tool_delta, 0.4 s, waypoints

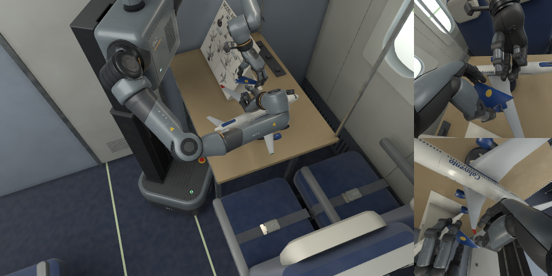R 110 867 783, -38 12 92, -21 96 -21, 19, tips 16 29 124, 25 65 125, 6 64 125, -13 40 66. L 124 868 849, -18 98 -6, -86 -12 49, 65, tips 16 -6 123, 27 -85 125, 6 -91 124, -13 -42 58. Base. Camera 1939, -5 84 55, 100 6 0

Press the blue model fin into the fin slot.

R501500501500500500499t500500500i500500500m500500499r500500500 L497500501500500500485t500493500i500500500m500506500r500500500 B500500500
